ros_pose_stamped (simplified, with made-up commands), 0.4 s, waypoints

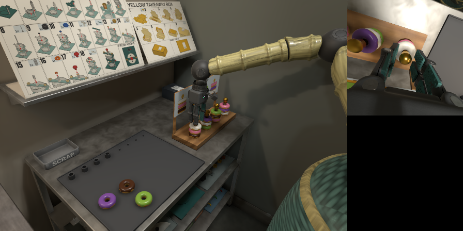R 753 -127 131, 0 1 -100, -37 93 1, 38. Base. Camera 30 417 647, 75 -44 -49, -48 -87 4
pose: {position: {x: 0.7533, y: -0.1266, z: 0.1314}, orientation: {x: 0.189, y: -0.982, z: -0.005, w: 0.002}}
gripper: {position: 0.0378}
base: {forward: 0.0000, left: 0.0000, turn_left: 0.000}

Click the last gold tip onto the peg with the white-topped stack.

pose: {position: {x: 0.7270, y: -0.1363, z: 0.1779}, orientation: {x: 0.192, y: -0.981, z: 0.001, w: 0.000}}
base: {forward: -0.0006, left: 0.0000, turn_left: -0.001}
